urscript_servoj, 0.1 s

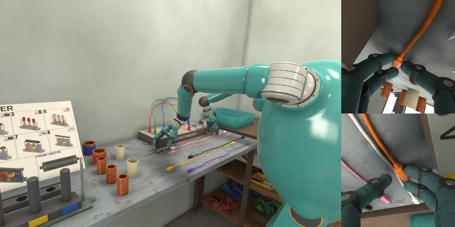R joints 94 29 -114 49 105 -83 59, 544 -247 23, -20 -40 -90, 92 -40 -2, 16, tips 0 -17 145, 12 17 147, -12 15 145. L joints 97 25 -122 64 -96 80 -99, 556 260 19, 11 68 -72, -93 -19 -32, 4, tips 0 12 144, 12 -12 147, -12 -6 147. Torso joints 482. Base. Camera -166 860 411, 71 -67 -21, -68 -73 5
servoj([1.6446, 0.5024, -1.9810, 0.8521, 1.8383, -1.4408, 1.0295]) # right
rq_move(222) # right
set_thumb([0.000, -0.017, 0.145]) # right
set_index([0.012, 0.017, 0.147]) # right
set_middle([-0.012, 0.015, 0.145]) # right
servoj([1.6895, 0.4449, -2.1223, 1.1088, -1.6829, 1.3975, -1.7306]) # left
rq_move(247) # left
set_thumb([0.000, 0.012, 0.144]) # left
set_index([0.012, -0.012, 0.147]) # left
set_middle([-0.012, -0.006, 0.147]) # left
set_torso([0.482])
set_base([0.000, 0.000, 0.0000])

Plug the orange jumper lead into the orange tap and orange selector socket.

servoj([1.6679, 0.5319, -2.0105, 0.9404, 1.8539, -1.4119, 1.0759]) # right
rq_move(221) # right
set_thumb([0.000, -0.017, 0.146]) # right
set_middle([-0.012, 0.017, 0.147]) # right
servoj([1.6874, 0.4442, -2.1227, 1.1066, -1.6848, 1.3917, -1.7296]) # left
rq_move(255) # left
set_thumb([0.000, -0.017, 0.127]) # left
set_index([0.012, 0.015, 0.133]) # left
set_middle([-0.012, 0.016, 0.133]) # left
